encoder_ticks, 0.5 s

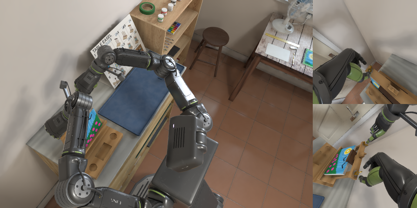R joints 109 29 -77 75 115 -72 -42, 546 -52 377, 29 7 -95, 4 100 8, 15, tips 15 26 124, 15 68 125, 7 43 74, -10 40 66, -22 39 59. L joints 133 19 -110 84 92 -102 122, 533 137 379, 20 -9 -98, -42 -91 0, 16, tips 15 -26 125, 15 -69 126, 6 -44 72, -10 -41 65, -22 -40 59. Torso joints 421. Base. Camera 49 358 1276, 19 -51 -84, -87 -49 10
3284,2382,1167,2899,3354,1226,1570,15,15,26,124,15,68,125,7,43,74,-10,40,66,-22,39,59,3565,2269,798,3006,3099,884,3441,16,15,-26,125,15,-69,126,6,-44,72,-10,-41,65,-22,-40,59,421,0,0,2048

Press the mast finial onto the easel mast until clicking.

3274,2411,1175,2920,3358,1227,1572,17,14,24,124,15,70,125,6,43,74,-10,40,66,-21,39,59,3565,2269,798,3007,3098,886,3440,15,15,-26,125,15,-68,126,6,-44,74,-10,-41,66,-21,-39,60,421,0,0,2048
